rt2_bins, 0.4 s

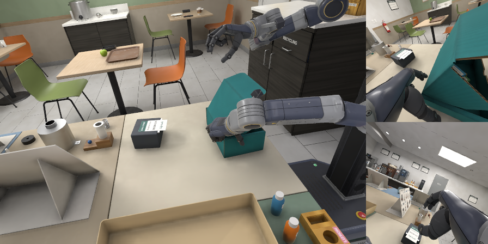R 615 -29 1129, 67 26 -70, 73 -7 68, 46, tips 15 16 124, 23 77 126, 6 77 126, -10 41 66, -21 39 59. L 621 103 864, -26 -25 -93, -68 73 -1, 96, tips 15 10 123, 24 -104 125, 7 -105 125, -10 -40 66, -21 -39 60. Base. Camera 815 682 1363, -6 -82 -57, -98 15 -11

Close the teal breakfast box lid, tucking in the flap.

0 103 141 97 95 215 118 135 128 128 128 128 128 128 128 128 128 128 128 128 128 128 128 128 128 128 128 128 128 0 128 128 128 128 128 128 128 128 128 128 128 128 128 128 128 128 128 128
